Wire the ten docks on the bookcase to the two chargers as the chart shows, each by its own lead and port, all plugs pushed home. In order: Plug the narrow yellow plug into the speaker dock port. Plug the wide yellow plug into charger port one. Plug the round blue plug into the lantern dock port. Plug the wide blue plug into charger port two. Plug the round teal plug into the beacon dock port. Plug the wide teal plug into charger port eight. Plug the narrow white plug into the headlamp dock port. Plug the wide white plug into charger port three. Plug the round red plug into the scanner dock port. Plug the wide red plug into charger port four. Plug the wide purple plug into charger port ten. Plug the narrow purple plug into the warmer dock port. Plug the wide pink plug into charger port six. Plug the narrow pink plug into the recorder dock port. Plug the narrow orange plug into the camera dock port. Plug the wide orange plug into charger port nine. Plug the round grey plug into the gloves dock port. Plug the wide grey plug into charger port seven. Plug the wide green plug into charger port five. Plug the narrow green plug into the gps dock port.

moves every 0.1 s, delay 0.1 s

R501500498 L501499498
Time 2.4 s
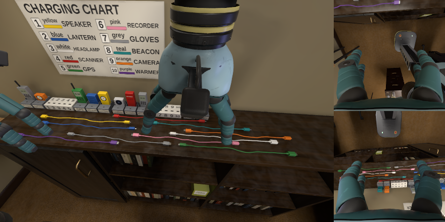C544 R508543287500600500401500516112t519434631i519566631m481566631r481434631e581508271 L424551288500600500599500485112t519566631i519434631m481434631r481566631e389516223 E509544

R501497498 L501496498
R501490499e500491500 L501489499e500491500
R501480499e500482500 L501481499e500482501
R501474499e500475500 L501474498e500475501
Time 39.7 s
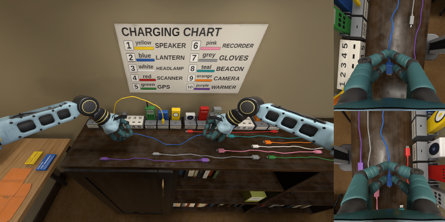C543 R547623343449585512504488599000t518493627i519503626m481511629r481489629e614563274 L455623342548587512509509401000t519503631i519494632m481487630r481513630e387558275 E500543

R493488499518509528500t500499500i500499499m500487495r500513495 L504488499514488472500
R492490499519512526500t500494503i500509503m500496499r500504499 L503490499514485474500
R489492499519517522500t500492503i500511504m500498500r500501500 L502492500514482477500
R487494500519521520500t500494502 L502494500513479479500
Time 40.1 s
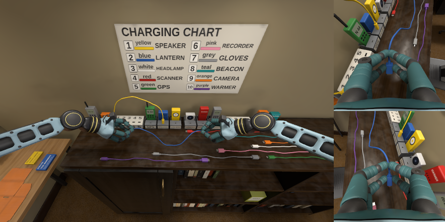C543 R543618344427558536522471593001t518489628i519507627m481513630r481488630e621566262 L457618343570562534529519406000t518503631i519494632m481487631r481513630e380562263 E500543

R484496500517524518500t500507496i500491495m500482492r500517492 L501496500513476482500
R482498499515525517500t500520490i500473483m500468481r500531481 L499498500512474484500
R480499499513527517500t500524486i500467476m500463473r500537473 L497499499510472485500
R478499499511528517500t500517490i500475482r500536474e488526510 L495499499509472486500
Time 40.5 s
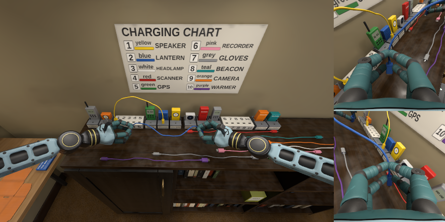C543 R537616345432532566555462574000t518493626i519504625m481511630r481489630e623569256 L457617345567539563560523423000t518503631i519494632m481487631r481513630e377565255 E500543

R477500499509528517500i500476483 L494499499509471487500
R477501498507528518500t500517490m500464474 L492500500509471487500
R478501499506528519500 L490501500508471486500
R477500499505528519500 L488500500509471486500
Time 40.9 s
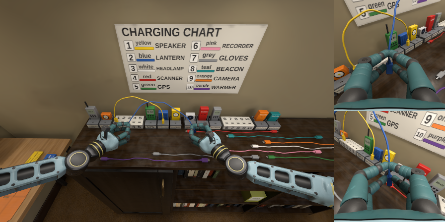C543 R530615346455511588584471546000t518493626i519503625m481511630r481489630e617580260 L454616346544522587586517452000t518503631i519494632m481487631r481513630e377568254 E500543

R477500499503529519500t500511494i500483489m500470481r500530481 L487500500509471487500
R478500499501528518500t500505498i500491495m500478488r500522488 L487500500509472487500
R481500499501525516500t500499501i500501500m500487494r500514494 L488500499509476489500
R485500499500520512500t500493504i500509504m500496499r500504499e458527510 L490500499508481492500
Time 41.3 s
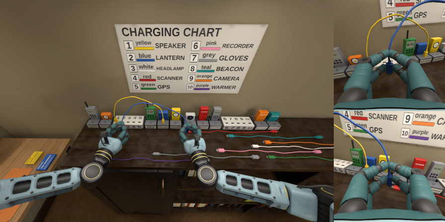C543 R522615347486501599599491514000t518493627i519504625m481511630r481488630e602597266 L448615346514507599599505486000t518503631i519494632m481487631r481513630e381576258 E500543

R491500498500512507500t500492503i500512504m500498499r500502499 L494500499505488495500
Rt500498500i500503501m500491496r500509496
R500499498500502501500t500513494i500483491m500475487r500525487
Rt500524486i500468478m500463474r500536474
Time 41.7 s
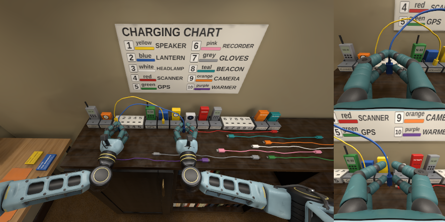C543 R520615346500500600600499500007t518487629i519511628m481512630r481488630e592604268 L446615346500501600600500500000t518503631i519494632m481487631r481513630e385581260 E500543

Rt500520488i500471480m500463474r500537474
Rt500514492i500479486m500466477r500534477
Rt500508496i500487493m500474485r500526485
Rt500501499i500496498m500482491r500518491 L501499499
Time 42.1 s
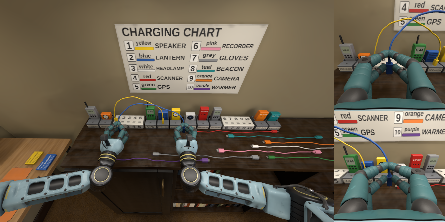C543 R520615347501500600600500499000t518494626i519503624m481511630r481489630e591604268 L446615347500500600600500500000t518503631i519494632m481487631r481513630e385581260 E500543

Rt500495502i500505502m500491496r500509496 L501498499
Rt500491504i500512505m500499500r500501500
Rm500498499
Rt500505498i500494497m500483492r500517492
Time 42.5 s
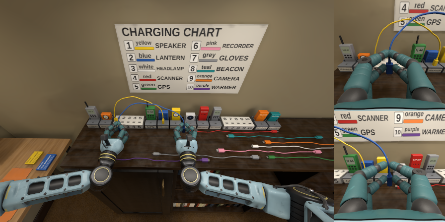C543 R520615347501500600600500499007t518487629i519510628m481513630r481487630e591604268 L446615347500500600600500500000t518503631i519494632m481487631r481513630e385581260 E500543

Rt500519490i500474484m500469481r500531481
Rt500524485i500467476m500463473r500537473
Rt500517490i500476482r500536474
Rt500510495i500485491m500471482r500529482
Rt500504498i500493496m500479489r500521489
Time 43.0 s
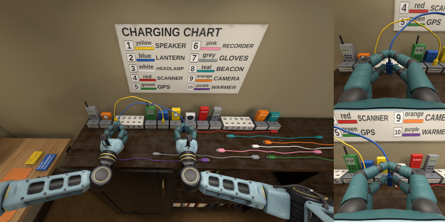C543 R520615347501500600600500499000t518493626i519503624m481511630r481489630e591604268 L446615347500500600600500500000t518503631i519494632m481487631r481513630e385581260 E500543

Rt500497501i500502501m500487495r500513495
Rt500491503i500511504m500497499r500503499
Rt500491504i500513505m500498500r500502500
Rt500494503i500510504m500498499r500502499
Rt500510496i500488495m500481491r500519491
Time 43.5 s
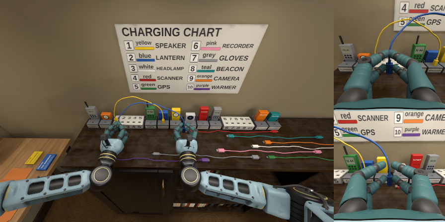C543 R520615347501500600600500499012t518485630i519513628m481513631r481487631e591604268 L446615347500500600600500500000t518503631i519494632m481487631r481513630e385581260 E500543

Rt500522488i500470482m500467479r500533479
Rt500525485i500466476m500463473r500537473
Rt500516491i500476483r500536474
Rt500510495i500485490m500471482r500529482
Rt500503499i500493496m500479489r500521489
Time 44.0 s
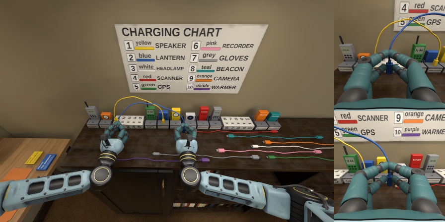C543 R520615347501500600600500499000t518493626i519503624m481511630r481489630e591604268 L446615347500500600600500500000t518503631i519494632m481487631r481513630e385581260 E500543

Rt500497501i500502501m500487494r500513494
Rt500491504i500511505m500497499r500503499
Rt500491504i500512505m500498500r500502500
Rt500500501i500501501m500489496r500510496
Rt500515493i500481490m500474486r500526486
